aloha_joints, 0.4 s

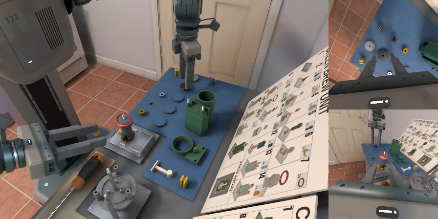R joints 80 79 -104 141 -108 7 -2, 452 -153 86, 39 85 -35, 91 -42 0, 46. L joints 97 46 -98 118 -87 85 -64, 531 215 38, 0 0 -100, 70 -72 0, 54. Torso joints 621. Camera 808 -386 538, -38 61 -70, 87 49 -4
[1.690, 0.798, -1.715, 2.054, -1.525, 1.479, -1.122, 0.42, 1.398, 1.374, -1.821, 2.461, -1.892, 0.120, -0.039, 0.36, 0.621]

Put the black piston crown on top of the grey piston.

[1.658, 0.797, -1.726, 2.054, -1.563, 1.459, -1.119, 0.42, 1.397, 1.374, -1.820, 2.461, -1.894, 0.118, -0.038, 0.36, 0.621]
